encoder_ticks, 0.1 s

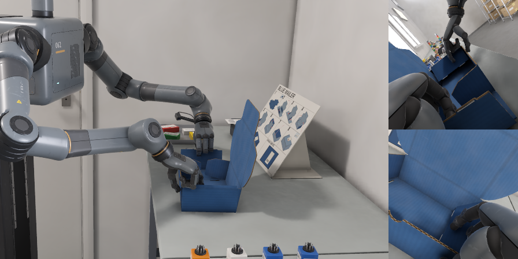R joints 23 53 -55 115 22 -50 59, 530 -104 59, 1 18 -98, 97 25 5, 25, tips 23 29 122, 28 97 124, 6 44 73, -13 40 66. L joints 12 47 -19 100 93 -60 -59, 529 194 56, 9 -28 -95, -30 91 -30, 1, tips 18 -26 111, 24 -42 103, 6 -46 69, -13 -41 60. Torso joints 748. Base. Camera 763 -1370 600, -16 95 -27, 98 18 5
2315,2651,1425,3360,2293,1480,2718,25,23,29,122,28,97,124,6,44,73,-13,40,66,2183,2580,1837,3182,3102,1362,1376,1,18,-26,111,24,-42,103,6,-46,69,-13,-41,60,748,0,0,2048

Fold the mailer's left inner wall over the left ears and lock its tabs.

2319,2641,1415,3340,2314,1490,2707,25,23,30,122,28,97,124,6,44,74,-13,40,66,2190,2574,1835,3173,3105,1362,1373,0,19,-40,101,23,-35,99,6,-45,67,-13,-42,58,747,0,0,2048
